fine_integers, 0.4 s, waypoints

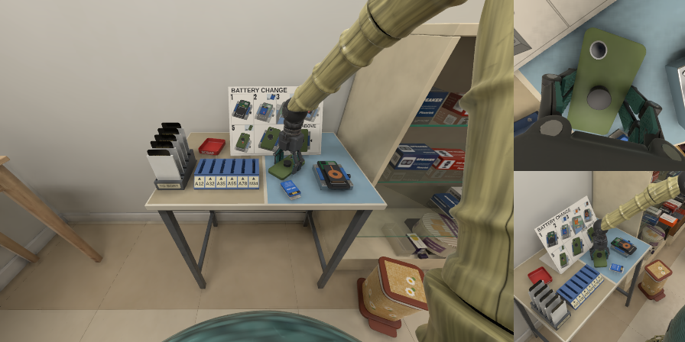R 717 -213 16, 0 0 -100, -78 -62 0, 79. Base. Camera 135 -11 467, 77 -10 -63, -12 -99 0
71725,-21323,1603,-28262,13677,-27,7936,0,0,0

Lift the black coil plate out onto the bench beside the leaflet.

71742,-21353,1425,-28256,13690,-24,8951,17,1,0
